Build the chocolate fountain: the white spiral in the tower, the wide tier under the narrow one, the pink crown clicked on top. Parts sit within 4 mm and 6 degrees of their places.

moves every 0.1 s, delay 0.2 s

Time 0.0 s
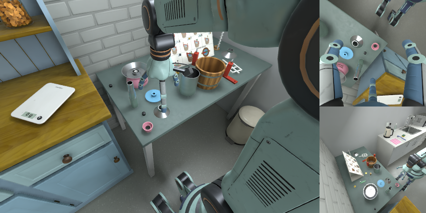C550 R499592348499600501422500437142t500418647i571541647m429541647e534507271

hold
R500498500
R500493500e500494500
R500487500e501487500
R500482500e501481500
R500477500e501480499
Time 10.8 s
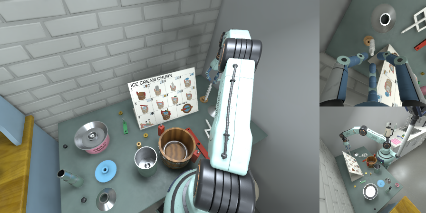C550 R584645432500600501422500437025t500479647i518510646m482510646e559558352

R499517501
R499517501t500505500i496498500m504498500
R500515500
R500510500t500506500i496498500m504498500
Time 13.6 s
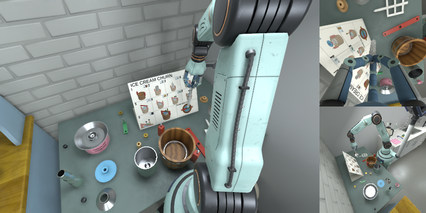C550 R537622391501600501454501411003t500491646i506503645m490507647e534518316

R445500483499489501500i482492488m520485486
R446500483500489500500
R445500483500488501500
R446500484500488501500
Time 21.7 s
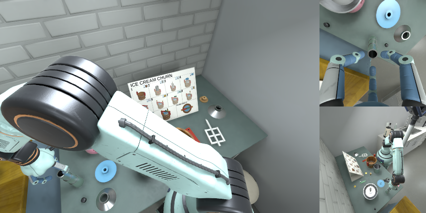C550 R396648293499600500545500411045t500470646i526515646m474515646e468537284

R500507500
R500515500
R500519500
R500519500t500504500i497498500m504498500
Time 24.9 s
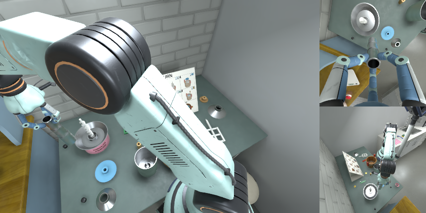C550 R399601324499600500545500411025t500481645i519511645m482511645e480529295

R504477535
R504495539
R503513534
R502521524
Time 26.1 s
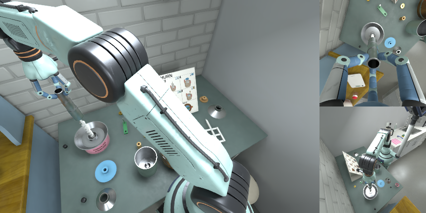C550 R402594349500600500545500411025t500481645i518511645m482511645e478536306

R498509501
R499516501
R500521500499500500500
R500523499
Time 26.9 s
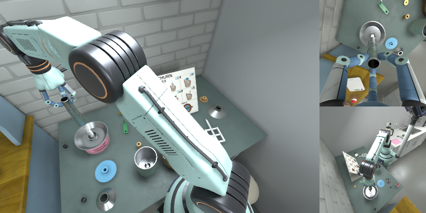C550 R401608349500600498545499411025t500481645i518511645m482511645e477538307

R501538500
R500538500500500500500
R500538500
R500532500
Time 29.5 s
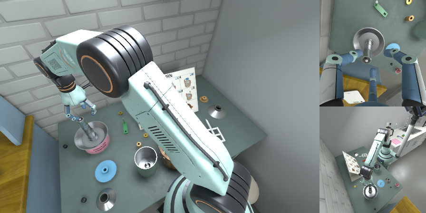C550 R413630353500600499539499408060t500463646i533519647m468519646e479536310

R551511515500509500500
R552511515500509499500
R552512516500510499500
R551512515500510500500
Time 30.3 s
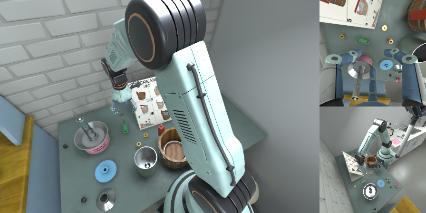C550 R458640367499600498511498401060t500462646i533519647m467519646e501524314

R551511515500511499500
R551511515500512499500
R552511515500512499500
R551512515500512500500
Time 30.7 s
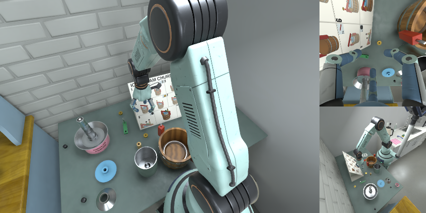C550 R480645373499600499493499400060t500462646i533519647m467519646e509523317

R550511515501512500500
R552512515501512499500
R551512516501512499500
R551512516500512499500
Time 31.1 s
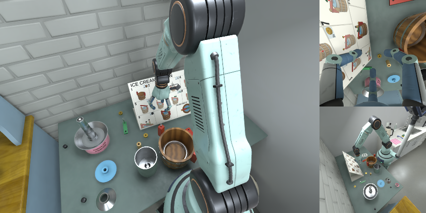C550 R502650380498600499475499403060t500462646i533519647m467519646e518524322

R551511516500512499500
R552511515500512499500
R551511515501512499500
R551512515501512499500
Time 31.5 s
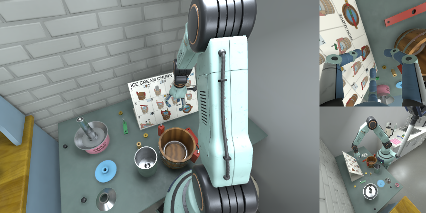C550 R525655387499600499458499409060t500462646i533519647m467519646e527527329

R551512515500512499500
R551511515500511499500
R551511516501511499500
R551511515501511499500
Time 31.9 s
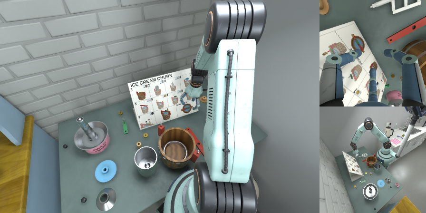C550 R547660394499600499442499418060t500462646i533519647m467519646e538532335

R552512515500511500500
R551512515500510500500
R550512516501509499500
R551511516501509499500
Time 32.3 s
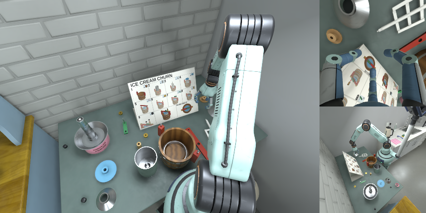C550 R570665401499600500430499429060t500462646i533519647m467519646e550540341

R551512515500509499500
R549513515500509499500
R540520512501508499500
R527525508501507499500
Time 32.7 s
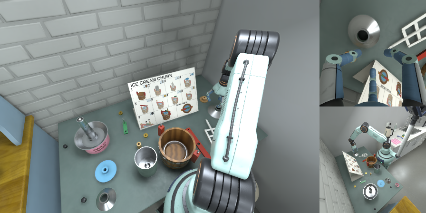C550 R592670407499600500421499439060t500462646i533519647m467519646e562550346

R514524504501506499500
R504517502500505499500
R500509500
R499503500
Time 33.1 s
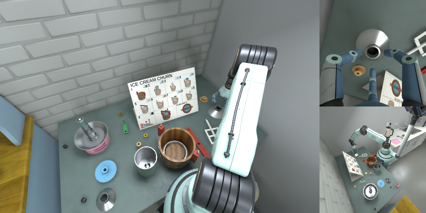C550 R602680410500600500415500448060t500462646i533519647m467519646e570562350

R499500500501500500500
hold
hold
R500500500
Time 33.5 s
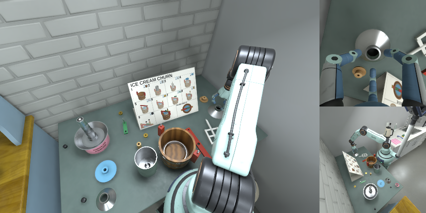C550 R602681411500600501414500449060t500462646i533519647m467519646e571564350

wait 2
R500506500
R500512500
R500516500
R500516500t500505500i496498500m504497500
R500513500
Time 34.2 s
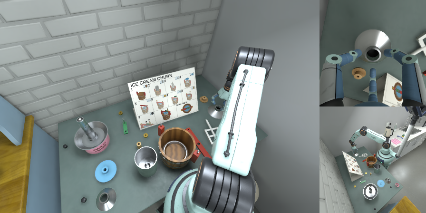C550 R602683411500600501414500449060t500462646i533519647m467519646e571565351

R500510500i496497500
Rt500504500i496497500m504498500
Rt500504500i496497500m504498500
R500500500t500504500i496498500
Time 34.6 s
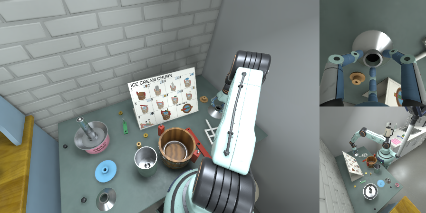C550 R602689411500600501414500449052t500466646i530517647m471517646e572569352

Rt500504500i496498500m504498500
Rt500504500i500501500m499500500
Rt500506498i491495497m508495497
R500498500t500519492i475486487m525486488
R499489500t500530484i462478474m538478475
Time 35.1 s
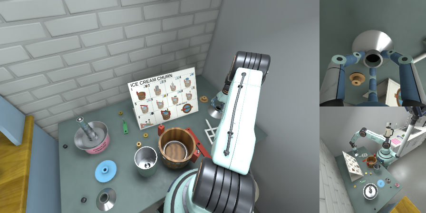C550 R602690411500600501414500449045t500471647i527515647m473516647e572569352

R498477499t500532482i460477470m540477471
R491464497i460478471
R482455495
R469460491
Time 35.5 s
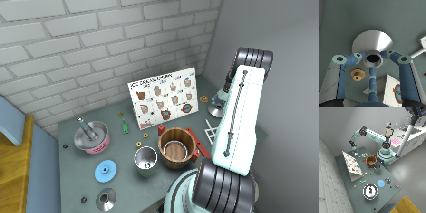C550 R601683410500600501414500449040t500474645i525514646m475514646e571566351

R458471487t500530484
R451479485
R448483484
R448485484
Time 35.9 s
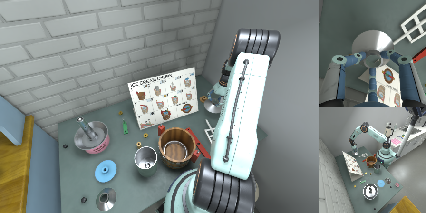C550 R586668406500600501414501449040t500474645i525514646m475514646e562549346

R448486485
R448486485
R447486484
R448485484
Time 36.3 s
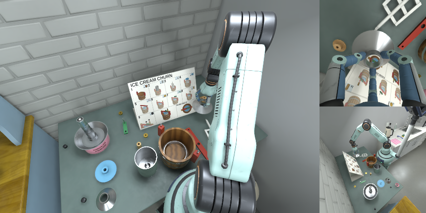C550 R564661399500600501414501449040t500474645i525514646m475514646e549538340

R449486484
R448486485
R449486485
R448486484m540478471
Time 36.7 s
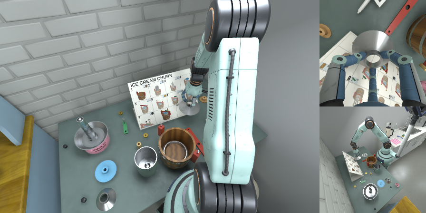C550 R541655392500600501414501449040t500474645i525514646m475514646e537529333

R449486484
R448485485
R448485485
R448486485
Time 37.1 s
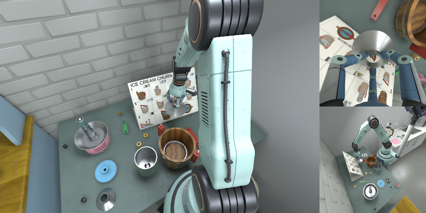C550 R519649385500600501414501449040t500474645i525514646m475515646e527524325

R448486485
R449486485
R449485485
R448486484
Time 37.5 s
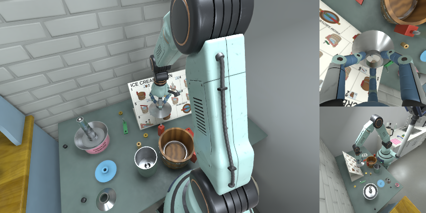C550 R496643378500600501414501449040t500474645i525514646m475515646e518521318

R448486485
R448486485i459479471m540478471
R448485485
R449486485
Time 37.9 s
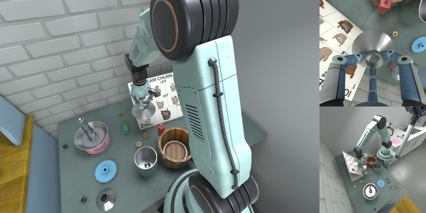C550 R473637371500600501414500449040t500474645i525514646m475515646e511520313

R449486485
R448486485
R449486485
R448486485
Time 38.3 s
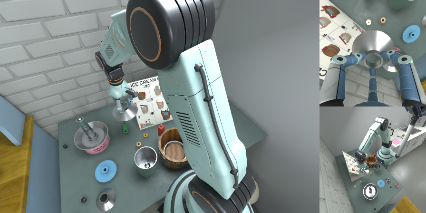C550 R451630364500600501414500449040t500474645i525514646m475515646e503522310

R448486485
R448486485
R449486485
R448487485
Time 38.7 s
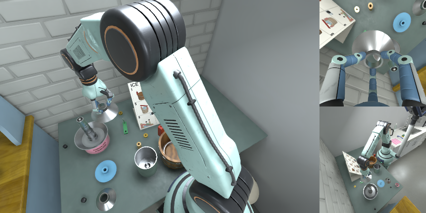C550 R428624357500600500414500449040t500474645i525514646m475515646e493526308

R451490485
R461505488
R475521493
R488524497
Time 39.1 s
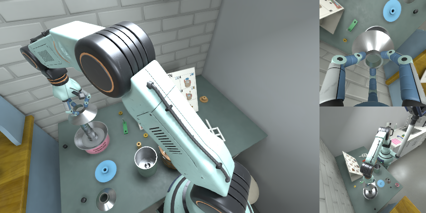C550 R407620350500600500414500449040t500474645i525514646m475515646e481534307

R497518499i459479471m541479471
R501509500
hold
hold
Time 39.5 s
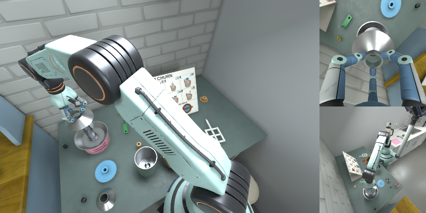C550 R402629349499600500414499449040t500474645i525514646m475515646e475540308

hold
hold
R500507500
R500515501499500501500
R500520501
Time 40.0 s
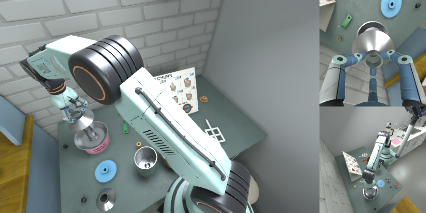C550 R402629349499600500414499449040t500474645i525514646m475515646e475540308

R500521501500500501500
R500526500
R500530500
R500527500
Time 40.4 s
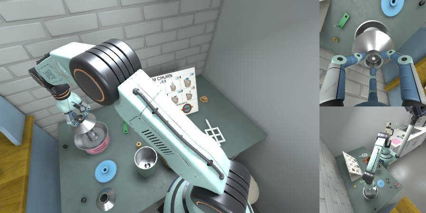C550 R402638349498600499414498449040t500474645i525514646m475515646e474542310

R500521500t500529484i458480470m541479470
R500520500
R500522500
R500524500
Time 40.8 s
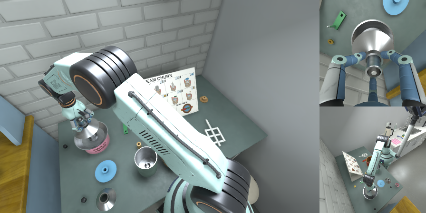C550 R402649349498600499414498449040t500474645i525515646m475515646e471546311

R500523500
R501519500
R500513500
hold
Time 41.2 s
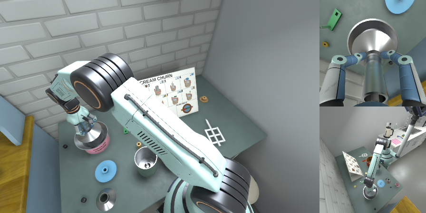C550 R402659349498600499414498449040t500474645i525515646m475515646e468551313

R500502500
Rt500528485
hold
Rt500522490i467484481m533483480
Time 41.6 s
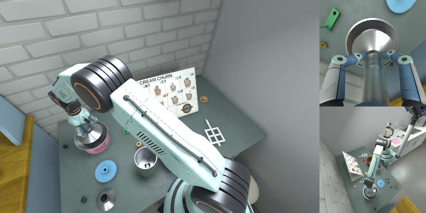C550 R402662350498600500414498449040t500474645i525515646m475515646e467553313

Rt500508498i487494496m513494496
R500500500t500499500i501500500m499500500
Rt500497500i502501500m498501500
Ri502501500m498501500
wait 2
R500489500t500498500i502502500m498501500
R500477500
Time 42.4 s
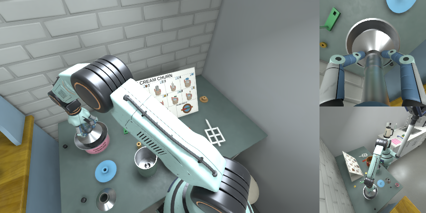C550 R402661349498600499414498449046t500471645i528516646m472517646e468553313

R500463500t500498500
R500452500t500497501i501501500
R500446500t500496501i501500500m499500500
R501447497i501500500m499500500
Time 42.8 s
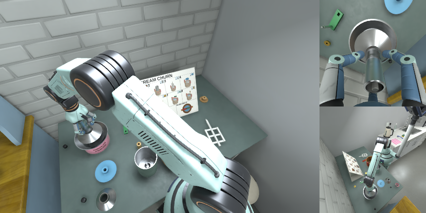C550 R402652349498600500414498449050t500469645i529518646m471518646e470548312

R507457484i501500500
R513470470t500498500m499500500
R518488459i501500500
R520506455
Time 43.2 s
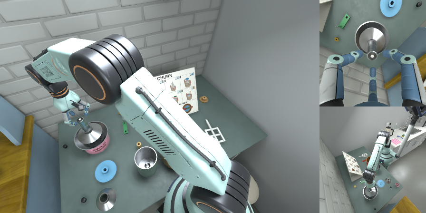C550 R403631347497600500414498449054t500466646i530518646m470518646e476538307

R518520456
R517528457
R517531460
R518532460
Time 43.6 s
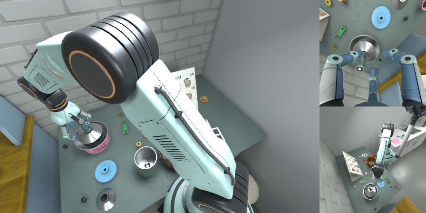C550 R411632328497600500414498449055t500464646i531518646m469518646e483528298

R517532460
R517532460
R517533459500500499500
R517532460
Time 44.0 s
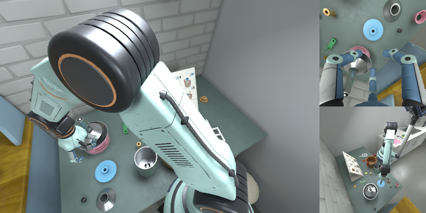C550 R419645311498600500414498449055t500464646i531518646m469518646e483526292

R517532460
R517532460
R517532460
R516533462
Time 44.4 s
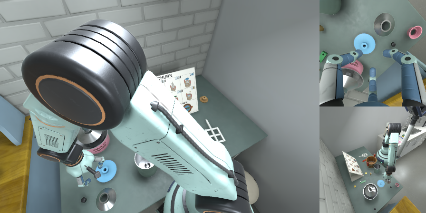C550 R426659293498600500414499449055t500464646i531518646m469518646e479527286

R513534471
R509534481
R504527491
R501518498
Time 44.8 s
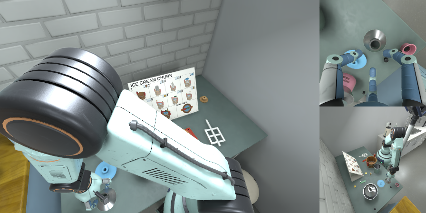C550 R433674278498600500414499449055t500464646i531518646m469518646e471533280

R500508500
R500502500
hold
hold
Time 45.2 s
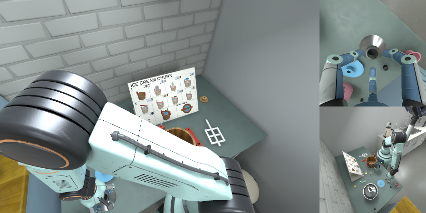C550 R434682275499600500414499449055t500464646i531518646m469518646e466538279

hold
R500507501500499499500
R500513501
R500517500
R500516500t500504500i496498500m504498500
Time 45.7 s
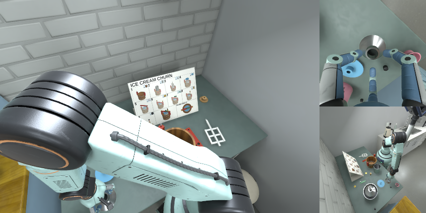C550 R434683275499600500414499448055t500464646i531518646m469518646e465539279

R500514500
R500510500i496498500
R500505500t500504500i496498500m504498500
R500502500t500504500i496498500m504498500
